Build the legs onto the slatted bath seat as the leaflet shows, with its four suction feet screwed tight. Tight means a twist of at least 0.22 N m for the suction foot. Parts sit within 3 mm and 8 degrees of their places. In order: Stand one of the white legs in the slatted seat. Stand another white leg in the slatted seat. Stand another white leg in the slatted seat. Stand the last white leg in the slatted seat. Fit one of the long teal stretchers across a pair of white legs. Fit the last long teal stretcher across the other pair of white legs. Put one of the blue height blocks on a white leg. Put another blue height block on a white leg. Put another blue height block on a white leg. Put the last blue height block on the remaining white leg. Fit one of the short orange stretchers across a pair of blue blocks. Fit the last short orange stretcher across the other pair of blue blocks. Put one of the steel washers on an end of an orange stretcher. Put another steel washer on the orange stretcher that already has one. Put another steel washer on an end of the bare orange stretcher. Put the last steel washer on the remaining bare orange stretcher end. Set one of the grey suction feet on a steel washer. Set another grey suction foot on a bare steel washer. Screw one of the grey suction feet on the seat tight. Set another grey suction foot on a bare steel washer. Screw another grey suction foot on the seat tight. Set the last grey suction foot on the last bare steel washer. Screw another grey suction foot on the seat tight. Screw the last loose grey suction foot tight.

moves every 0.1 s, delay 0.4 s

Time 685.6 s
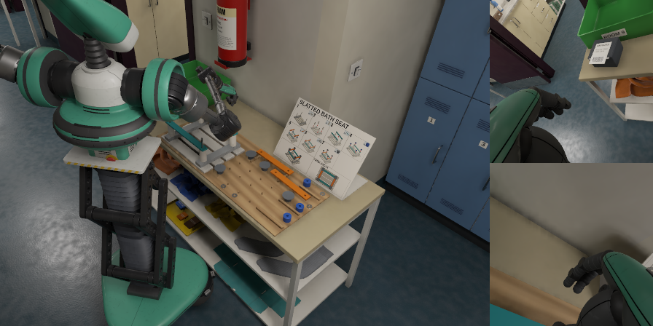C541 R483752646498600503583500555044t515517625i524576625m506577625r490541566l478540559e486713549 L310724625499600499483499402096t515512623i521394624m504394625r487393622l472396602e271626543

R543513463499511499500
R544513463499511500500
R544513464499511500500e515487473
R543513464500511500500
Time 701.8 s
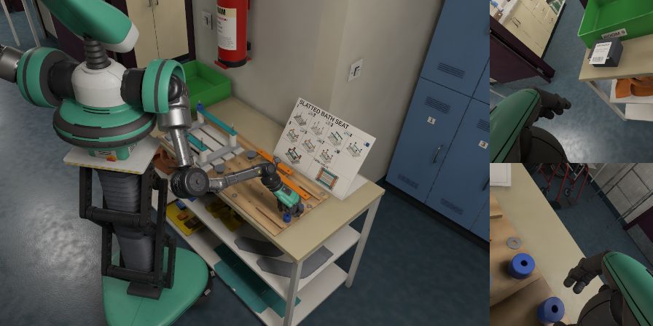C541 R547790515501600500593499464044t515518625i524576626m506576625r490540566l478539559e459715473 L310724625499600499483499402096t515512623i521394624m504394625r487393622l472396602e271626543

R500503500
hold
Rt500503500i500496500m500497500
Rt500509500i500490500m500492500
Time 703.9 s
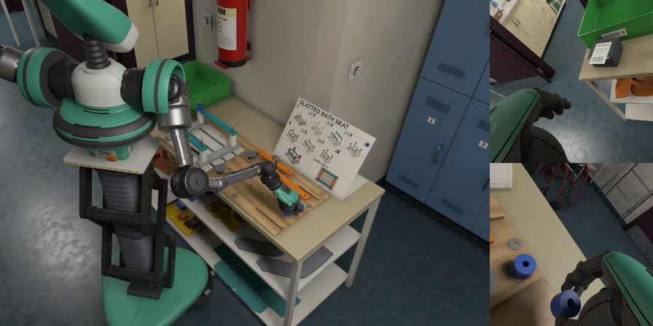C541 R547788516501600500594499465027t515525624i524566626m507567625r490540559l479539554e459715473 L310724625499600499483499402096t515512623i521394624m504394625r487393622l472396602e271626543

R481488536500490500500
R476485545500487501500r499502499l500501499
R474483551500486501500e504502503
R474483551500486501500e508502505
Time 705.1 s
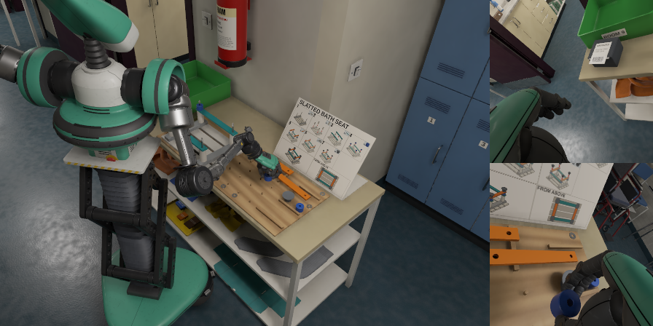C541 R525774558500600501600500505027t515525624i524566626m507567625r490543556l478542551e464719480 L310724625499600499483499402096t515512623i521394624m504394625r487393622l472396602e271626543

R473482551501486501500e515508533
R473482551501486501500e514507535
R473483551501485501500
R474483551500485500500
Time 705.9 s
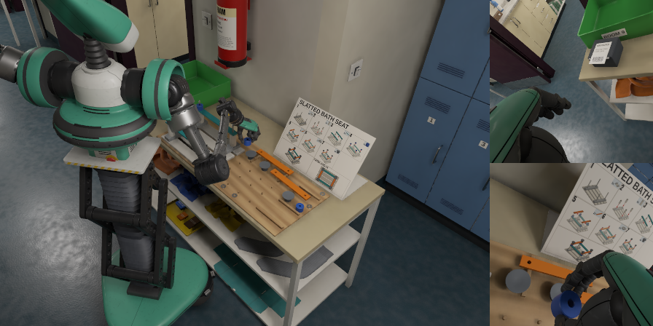C541 R504760600498600501590501544026t515525624i524565626m507567625r490543556l478542551e477725506 L310724625499600499483499402096t515512623i521394624m504394625r487393622l472396602e271626543

R481499535501490501500m499496498
R489513520501494501500
R496514507
R499506501501499500500
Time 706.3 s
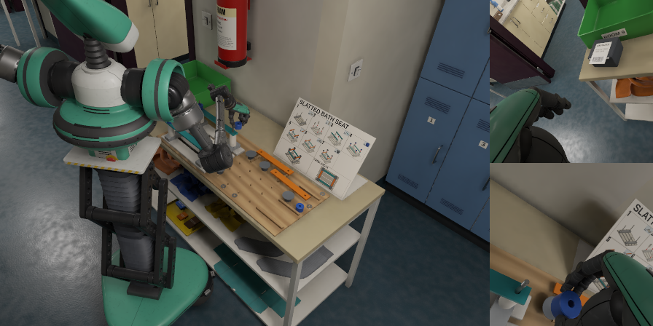C541 R493754621498600501579501561026t515526624i524565626m507568626r490543556l478542551e478725524 L310724625499600499483499402096t515512623i521394624m504394625r487393622l472396602e271626543

Rt501508499m500497500
Rt501506499i499496499r500500501l501499501
R500500500r500500502
R500503501501500500500r500499502l501499502
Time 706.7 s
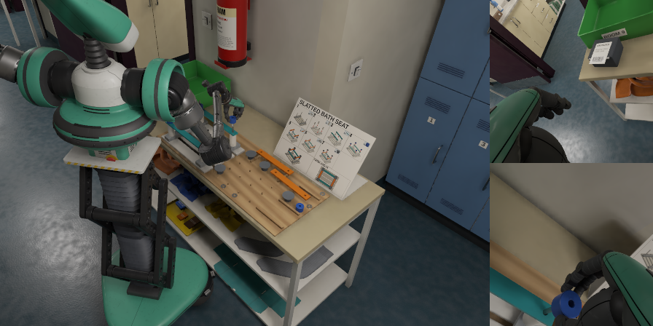C541 R489757629497600501574501567026t515526624i524565626m506567625r490543556l478542551e477726527 L310724625499600499483499402096t515512623i521394624m504394625r487393622l472396602e271626543

R501506501502500500500t500507499
R501508501
R501509500
R500514500
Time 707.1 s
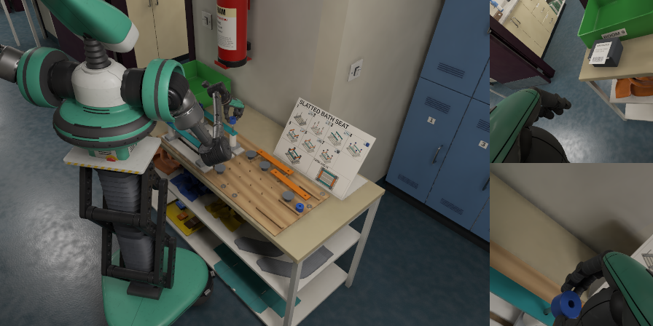C541 R489757628497600501574501567026t515525624i524566626m506567626r490543557l478541552e477726527 L310724625499600499483499402096t515512623i521394624m504394625r487393622l472396602e271626543

R500518500
R499520500e499501497
R500520499e500500498
R500516499
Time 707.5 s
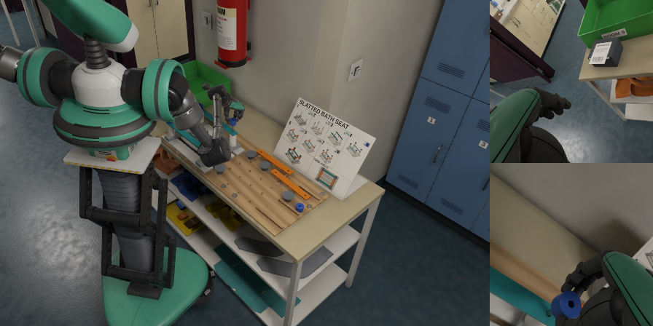C541 R490761629497600503574500567026t514525625i524566626m506567626r490542558l479541553e476726526 L310724625499600499483499402096t515512623i521394624m504394625r487393622l472396602e271626543

R500512499
R500506500
hold
hold
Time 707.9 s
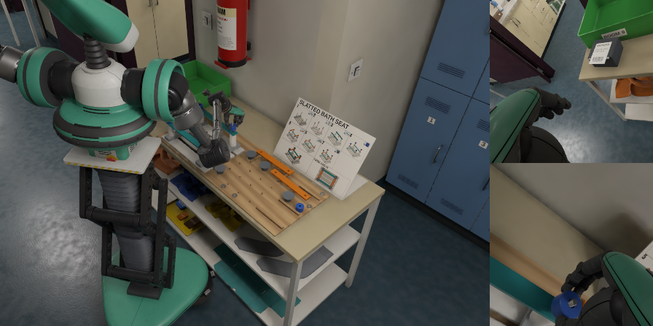C541 R490769629497600503574500567026t514525625i524566626m506567626r490542558l479541553e475727525 L310724625499600499483499402096t515512623i521394624m504394625r487393622l472396602e271626543

Rt501508498m501496498
Rt500505499i500497499m500498499
Rt500502500i500499500m500499500
Rt500499500i500501500m499501500
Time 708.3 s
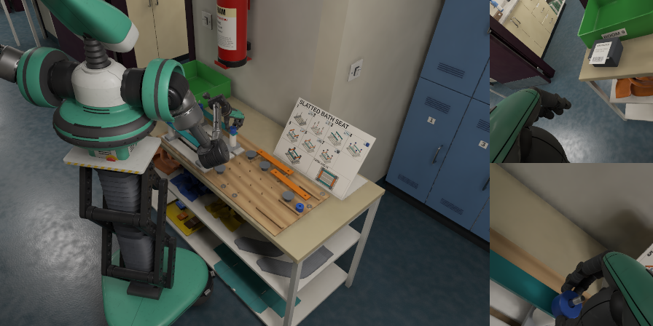C541 R489771629497600503574500567026t514525625i524566626m506567626r490542558l479541553e475727525 L310724625499600499483499401096t515512623i521394624m504394625r487393622l472396602e271626543

Rt500499500i500502500m500501500
Rt500498500i500502500m500502500
Rt500497500i500503500m500503500
Rt500495500i500507500m500506500r500500501l500500501
Rt500495500i500508500m500506500r500498503l500498503
Rr500497504
Rt501498500i500502500r500498504l501499503
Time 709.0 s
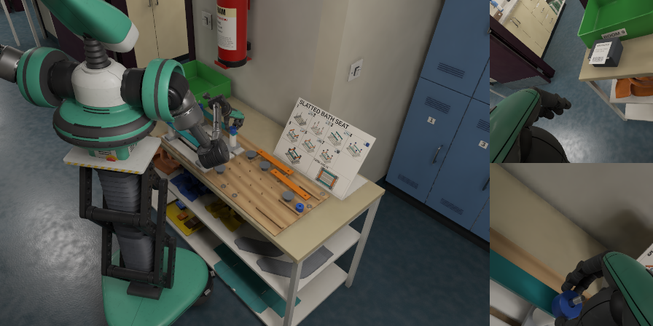C541 R489771629497600503574500567031t514523625i524568626m506570625r490542558l479541553e475727525 L310724625499600499483499402096t515512623i521394624m504394625r487393622l472396602e271626543

Rr500500502l501499502
Rt501500500r500500502l501500502
Rr500500502l500500502
hold
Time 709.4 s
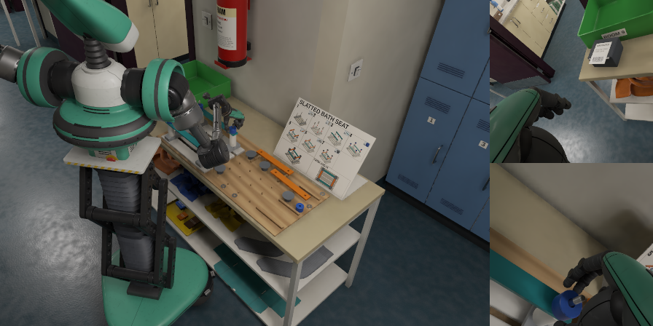C541 R489771629497600503574500567042t514518625i524576626m506576625r490539562l478539556e475727525 L310724625499600499483499402096t515512623i521394624m504394625r487393622l472396602e271626543

R500498499t500499500r500501502l500500502
R502490497500501499500
R506483492500503499500
R516487479500508500500
R526499465499513501500
R533507456499516500500
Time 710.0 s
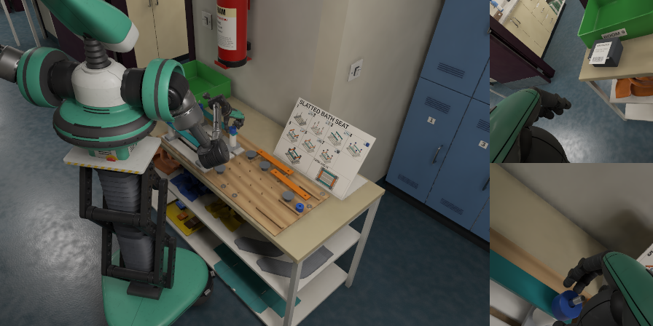C541 R489770629497600503574500567043t515518625i524576626m506576625r490540565l479539559e475727525 L310724625499600499483499402096t515512623i521394624m504394625r487393622l472396602e271626543

R534510454499516500500
R534512454499516500500
R534512455499516499500
R533512455499516499500e499495472
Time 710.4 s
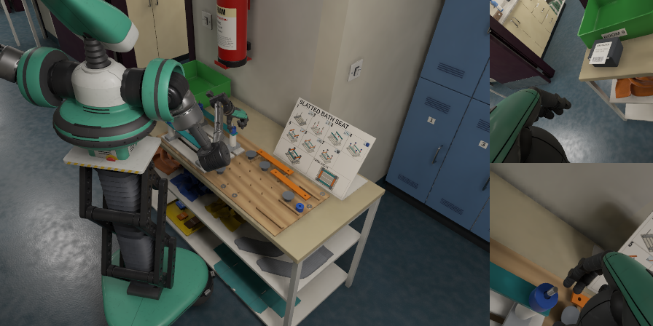C541 R495767621498600503581500559043t515517625i524576626m506576625r490540566l479539560e476726519 L310724625499600499483499402096t515512623i521394624m504394625r487393622l472396602e271626543

R533512455499517500500e498494474
R534512455499517500500
R534511455499516500500
R534512454499516499500
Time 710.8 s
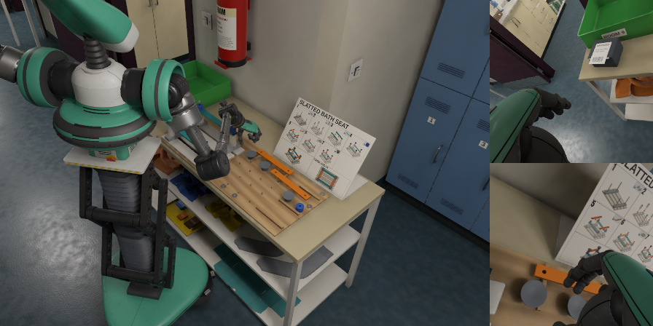C541 R511772600499600503593500536043t515517625i524576626m506576625r490540566l479539560e475725503 L310724625499600499483499402096t515512623i521394624m504394625r487393622l472396602e271626543

R533512454499516499500
R533512455499516499500
R534511455499516500500e498496489
R534511455499517500500e500496492
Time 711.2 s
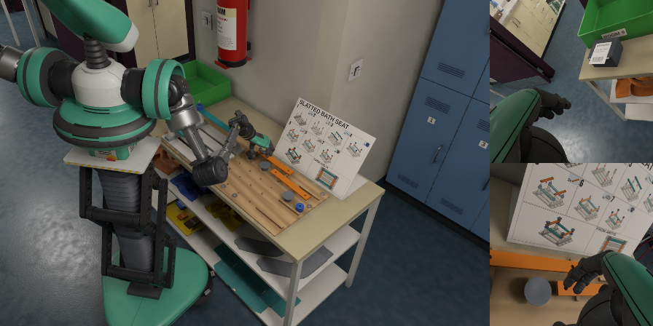C541 R524776581499600503599501514043t515517625i524576626m506576625r490540566l479539560e473723494 L311724625499600499483499402096t515512623i521394624m504394625r487393622l472396602e271626543

R534511455499517500500e500497494
R533512455499516499500e500498496
R533512455499516499500e502498498
R533511455499516499500
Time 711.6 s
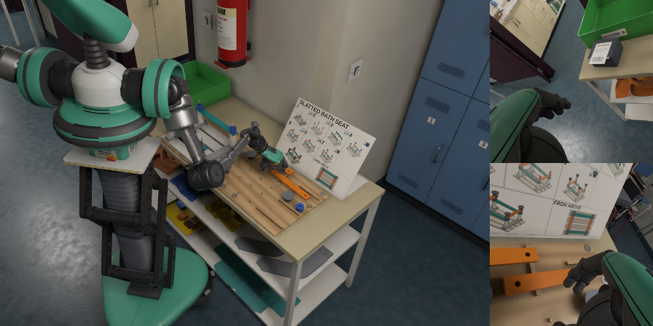C541 R538781562500600502600500491043t515517625i524576626m506576625r490540566l479539560e471721489 L310724625499600499483499401096t515512623i521394624m504394625r487393622l472396602e271626543

R532510457499516500500
R526509464499513500500
R519506474499509499500
R510503487499505499500
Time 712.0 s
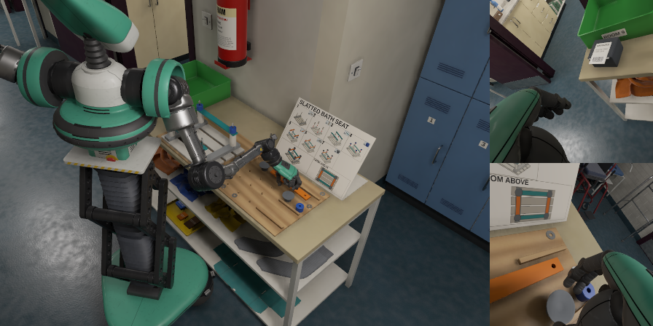C541 R550786546500600501596500471043t515517625i524576626m506576625r490540566l479539560e471720488 L311724625499600499483499402096t515512623i521394624m504394625r487393622l472396602e271626543

R504500496
hold
hold
R499510500
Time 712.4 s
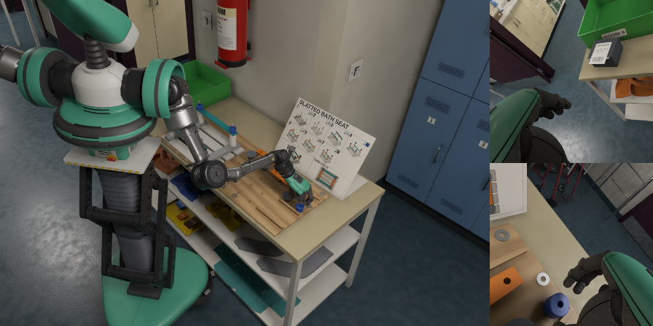C541 R561790530501600500588500453043t515517625i524576626m506576625r490540566l479539560e474720489 L311724625499600499483499402096t515512623i521394624m504394625r487393622l472396602e271626543

R498520501500499500500
R498523501
R500517501
R500510500
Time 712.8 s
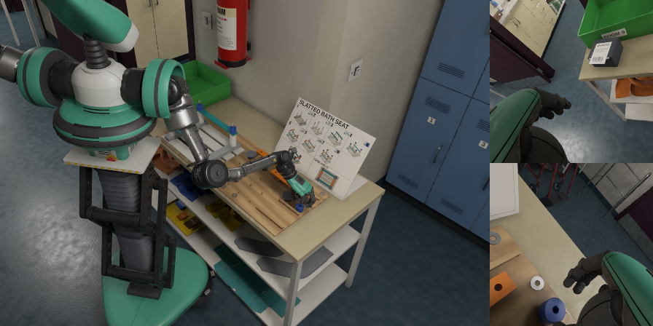C541 R562790530501600500588499452043t515517625i524576626m506576625r490540566l479539560e474720490 L310724625499600499483499402096t515512623i521394624m504394625r487393622l472396602e271626543

hold
hold
Rt500504500i500495500m500497500
Rt500509500i500489500m500491500
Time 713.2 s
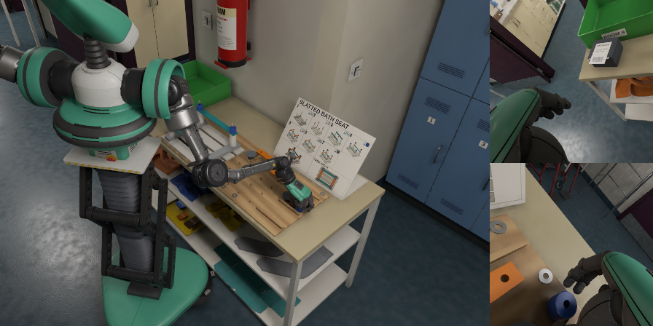C541 R561797530501600500588499453043t515517625i524576626m506576625r490540566l479539560e474722493 L311724625499600499483499402096t515512623i521394624m504394625r487393622l472396602e271626543

Rt500513500i500486500m500488500
Rt500512500i500492500m500488500
Rt500500499i499498499m500494500
Rt501505498i499494498m500498498l500500499
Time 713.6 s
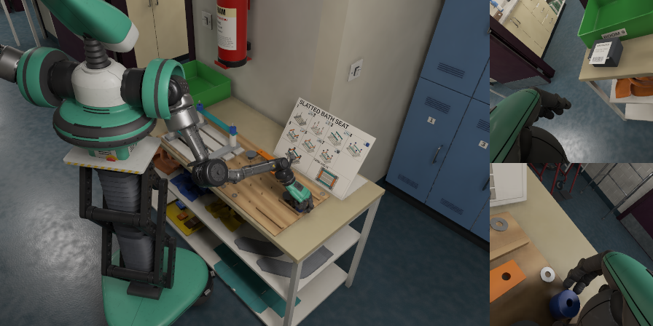C541 R561798530501600500588499453039t515519625i524573626m506574625r490540566l479539560e474722493 L310724625499600499483499402096t515512623i521394624m504394625r487393622l472396602e271626543

Rt501510497i499492498m500497497r500500497l501500498
Rt501510498i499494499m500499498l501500497
R500498500i499495499r500500497
R500491500r500500497l500500497
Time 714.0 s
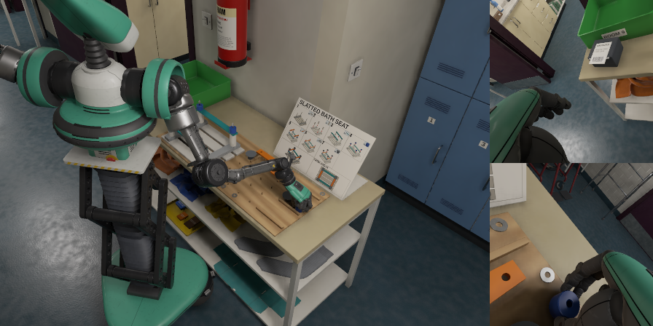C541 R561798530501600500588499453027t515523625i524565626m506565626r490540566l479539560e474722493 L310724625499600499483499402096t515512623i521394624m504394625r487393622l472396602e271626543

R500483500r500500497
R500477500e501494489
R500476499t501509498r500501498l500501498
R501483500t501510498m500497499r500501498
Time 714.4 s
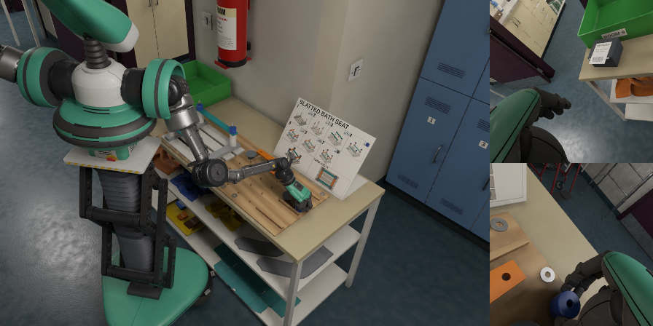C541 R561797530501600500588499453026t515524624i524565626m506566625r490540562l479539556e474722492 L311724625499600499483499402096t515512623i521394624m504394625r487393622l472396602e271626543

Ri499494498
Rr500501498l500501499
R500500500l500501499
R498499501t501510498l500501499
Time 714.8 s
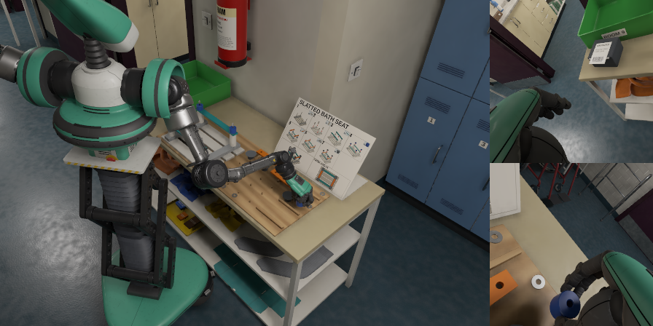C541 R561789530501600500588499453026t515524624i524565626m506566625r490540560l479540554e474720489 L310724625499600499483499402096t515512623i521394624m504394625r487393622l472396602e271626543

R490496506501497500500r500501499l500501499
R479493513501493500500
R466488521500489500500t502511498r499501499
R457485527500486501500i499493498l500500499e484497483
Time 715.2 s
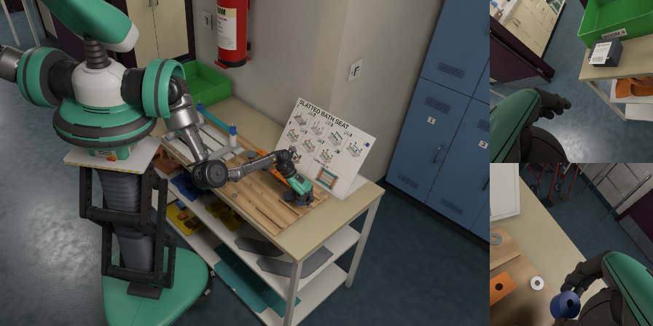C541 R561788530501600500588499453026t515524624i525565626m506566625r490542558l478541552e474720489 L311724625499600499483499402096t515512623i521394624m504394625r487393622l472396602e271626543

R453483530501484501500e485496482
R452483531501484501500e486496484
R452483531501484501500e487496487
R452483531501484501500e490496490
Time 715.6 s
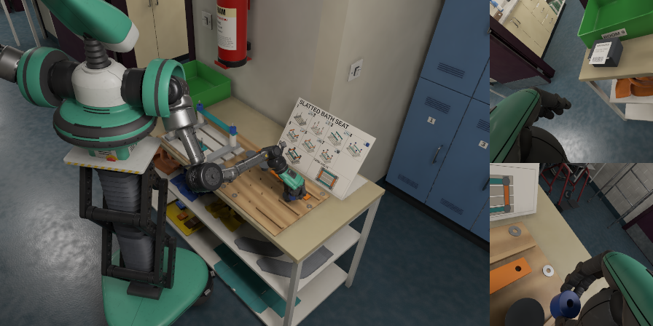C541 R551785536501600500593499463026t515525624i525565626m506566625r490543557l478542552e470720486 L311724625499600499483499401096t515512623i521394624m504394625r487393622l472396602e271626543

R451483531501484501500e493496492
R451484531501484501500e495498494
R452483531501484501500e498499497
R452483531501484501500
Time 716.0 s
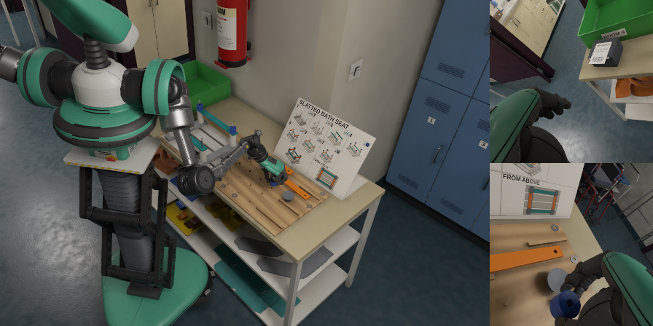C541 R529777551500600502599500488026t515525624i525565626m506566625r489543557l478542551e463718478 L310724625499600499483499402096t515512623i521394624m504394625r487393622l472396602e271626543

R452483532501483501500
R452483532501483500500e504503507
R452483531501484500500e507504510
R452483531500484501500
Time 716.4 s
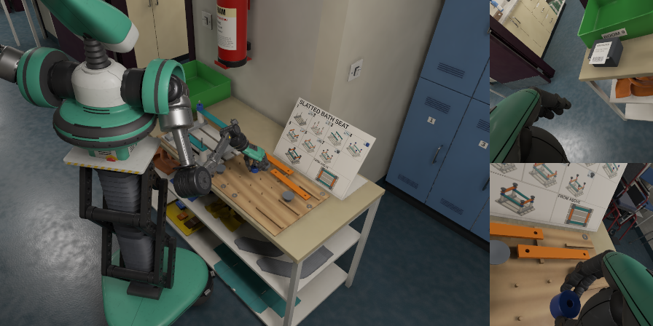C541 R509770564499600503599500510026t515525624i525565626m506566625r489543557l478542551e461717477 L310724625499600499483499401096t515512623i521394624m504394625r487393622l472396602e271626543

R452483531500484501500
R452483531501484501500
R452483531501484501500e504512525
R452483532501484501500e504513530
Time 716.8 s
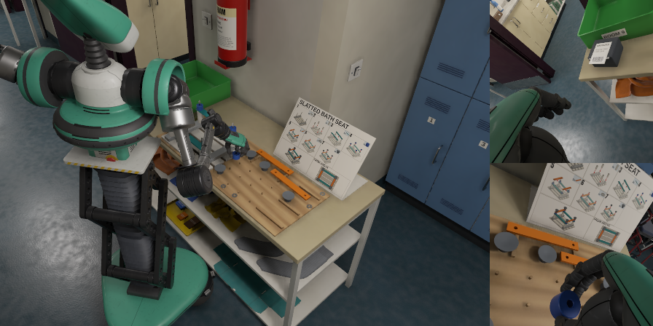C541 R490763577499600503595500533026t515525624i525565626m506566625r489543557l478542551e463720481 L310724625499600499483499402096t515512623i521394624m504394625r487393622l472396602e271626543

R452484531501483501500e501513533
R454487529501484501500e497513532
R467500521500489501500e496508522
R481512512500494501500e497504509
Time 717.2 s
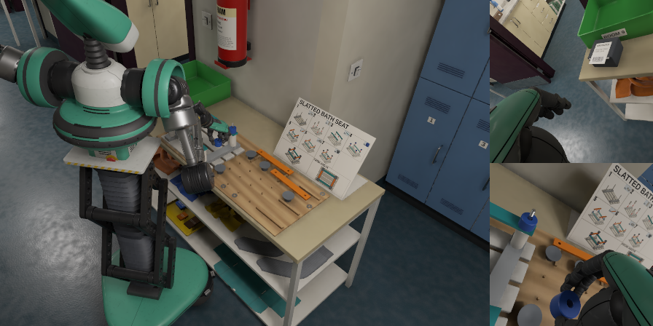C541 R470756590498600504585500553026t515525624i525565626m506566625r489543557l478542551e465725491 L310724625499600499483499402096t515512623i521394624m504394625r487393622l472396602e271626543

R492513505
R498506501
hold
hold
